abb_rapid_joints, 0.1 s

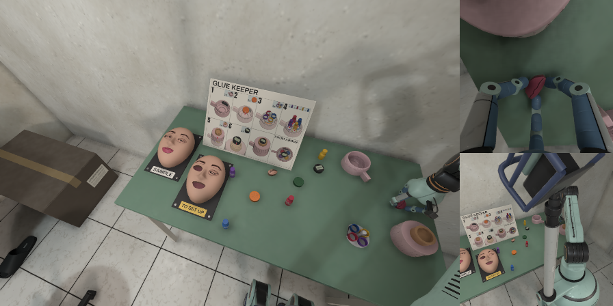R joints 29 49 81 5 44 -86, 490 -289 14, -1 0 -100, 59 80 -1, 30, tips 0 -23 146, 20 12 145, -20 12 145. Torso joints 268. Base. Camera 42 233 707, 55 18 -82, 31 -95 0
MoveAbsJ [29.0,48.7,80.9,5.4,43.9,-86.2], vmax, fine, tool0;
g_MoveTo 30.3;
Set_thumb [0.0,-23.4,145.6];
Set_index [19.6,11.6,145.4];
Set_middle [-20.0,11.7,145.3];
Set_torso [267.9];
Set_base [0.0,0.0,0.0];

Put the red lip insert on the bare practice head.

MoveAbsJ [28.9,48.7,80.8,5.3,43.8,-86.1], vmax, fine, tool0;
g_MoveTo 13.3;
Set_thumb [0.0,-19.1,144.5];
Set_index [13.6,8.1,143.8];
Set_middle [-14.4,8.6,143.5];
Set_base [0.2,0.1,0.0];
